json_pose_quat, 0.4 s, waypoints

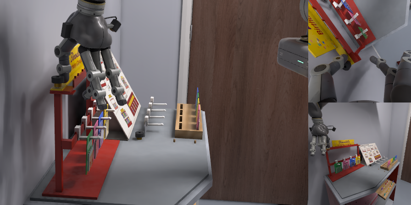R 761 164 302, 16 -20 -97, -60 76 -26, 65, tips 0 -48 176, 30 122 159, 0 41 178, -30 124 157. Base. Camera 774 1271 564, -17 -95 -27, -99 17 4
{"arm": {"position": [0.761, 0.164, 0.302], "rotation": [0.044, -0.325, 0.937, -0.124], "gripper": 0.065, "thumb": [0.000, -0.048, 0.176], "index": [0.030, 0.122, 0.159], "middle": [0.000, 0.041, 0.178], "ring": [-0.030, 0.124, 0.157]}, "base": [0.000, 0.000, 0.000]}

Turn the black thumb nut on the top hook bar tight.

{"arm": {"position": [0.765, 0.197, 0.303], "rotation": [0.043, -0.325, 0.937, -0.122], "gripper": 0.059, "thumb": [0.000, -0.041, 0.175], "index": [0.030, 0.125, 0.157]}, "base": [0.000, 0.000, 0.001]}
